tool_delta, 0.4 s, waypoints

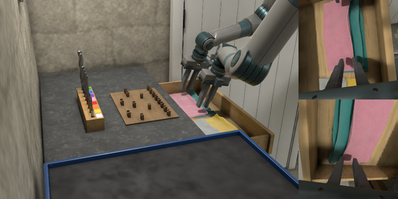R 172 640 1554, -30 94 15, -91 -23 -34, 26. L 230 639 1363, -29 94 15, 91 23 34, 26. Camera 1378, 0 41 91, 100 1 0

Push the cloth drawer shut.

R514506433504503501497 L491473432496498503500
